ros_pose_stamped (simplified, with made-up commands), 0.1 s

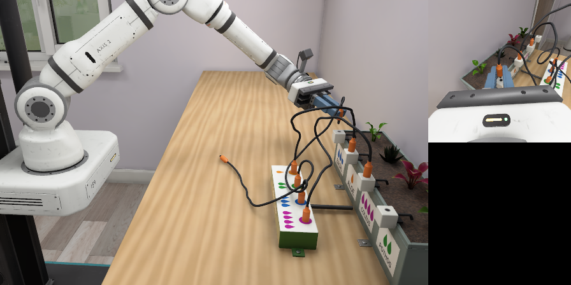R 780 39 168, 59 -76 -29, -79 -61 0, 12. Base. Camera 544 -823 464, -7 91 -41, 100 8 0
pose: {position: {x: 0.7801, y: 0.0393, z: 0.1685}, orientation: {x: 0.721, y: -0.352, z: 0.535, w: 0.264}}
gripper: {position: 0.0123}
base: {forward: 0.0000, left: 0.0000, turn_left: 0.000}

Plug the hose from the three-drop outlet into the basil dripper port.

pose: {position: {x: 0.7838, y: 0.0359, z: 0.1631}, orientation: {x: 0.716, y: -0.349, z: 0.543, w: 0.266}}
gripper: {position: 0.0003}
base: {forward: -0.0001, left: 0.0000, turn_left: 0.000}
